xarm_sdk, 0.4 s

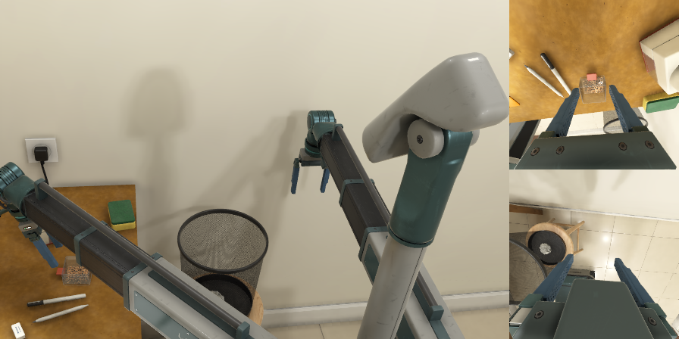R 794 -169 814, 0 0 -100, 0 -100 0, 80. L 566 541 828, -2 -34 -94, 100 -8 0, 58. Camera -563 353 1917, 78 -20 -59, -18 -98 10
right.set_servo_cartesian([793.5, -169.0, 814.3, 180.0, 0.1, 0.0])
right.set_gripper_position(850)
left.set_servo_cartesian([565.6, 540.6, 828.1, 179.7, 19.9, 85.2])
left.set_gripper_position(616)

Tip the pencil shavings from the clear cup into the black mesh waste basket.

right.set_servo_cartesian([793.4, -169.0, 814.5, 180.0, 0.1, 0.0])
left.set_servo_cartesian([563.2, 544.6, 829.1, 180.0, 20.3, 84.9])
